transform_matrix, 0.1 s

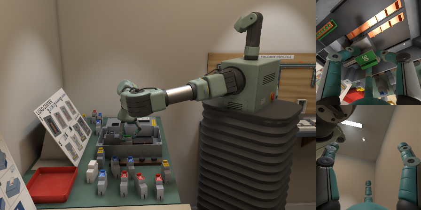R 205 -202 345, -1 15 99, 90 -43 7, 142, tips 0 -82 147, 71 41 147, -71 41 147. L 438 392 76, 2 1 -100, -71 -70 -2, 46, tips 0 29 143, 28 -15 145, -28 -15 145. Base. Camera -471 1223 604, 63 -73 -29, -76 -65 1
right matrix: -0.438 0.899 -0.009 0.205 -0.889 -0.432 0.154 -0.202 0.134 0.075 0.988 0.345; gripper: 0.142; thumb: 0.000 -0.082 0.147; index: 0.071 0.041 0.147; middle: -0.071 0.041 0.147
left matrix: 0.701 -0.713 0.016 0.438 -0.713 -0.701 0.011 0.392 0.004 -0.019 -1.000 0.076; gripper: 0.046; thumb: 0.000 0.029 0.143; index: 0.028 -0.015 0.145; middle: -0.028 -0.015 0.145
base: 0.000 0.000 0.000

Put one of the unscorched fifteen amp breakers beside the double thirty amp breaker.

right matrix: -0.438 0.899 -0.009 0.205 -0.889 -0.432 0.153 -0.202 0.134 0.075 0.988 0.345
left matrix: 0.701 -0.713 0.015 0.438 -0.713 -0.701 0.011 0.392 0.002 -0.019 -1.000 0.083
